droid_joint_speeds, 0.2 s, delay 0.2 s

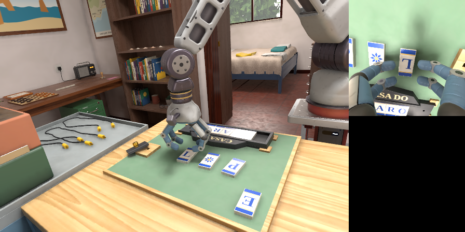R joints 39 36 106 1 38 38, 727 -342 39, 0 1 -100, 22 -98 -1, 41, tips 18 -29 131, 18 28 130, -18 28 130, -18 -29 131. Torso joints 343. Base. Camera 1200 -4 369, -73 -58 -36, -58 81 -12

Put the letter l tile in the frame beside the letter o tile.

[0.00, 0.02, 0.00, -0.02, -0.02, 0.06, 0.67, 0.000, 0.000, 0.000, 0.000, 0.000, 0.000, 0.000, 0.000, 0.000, 0.000, 0.000, 0.000, 0.000, 0.000, 0.000, 0.00]
